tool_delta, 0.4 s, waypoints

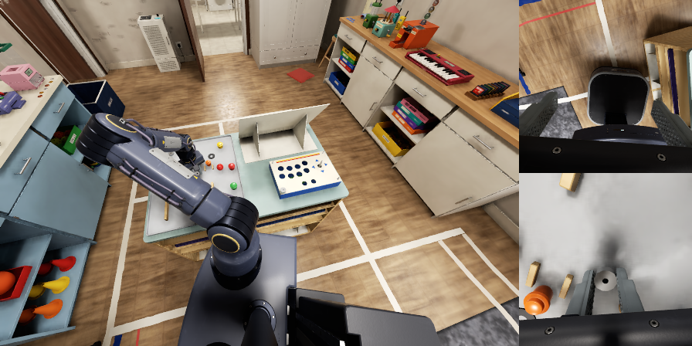R -312 736 483, 0 100 0, -74 0 -67, 25. L -465 379 -148, 0 100 0, 12 0 99, 110. Base. Head -83 57. Camera 755, 0 83 55, 100 0 0

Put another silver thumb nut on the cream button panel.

R515486473500500492476 L500500500500500500500 B500500500 E501500
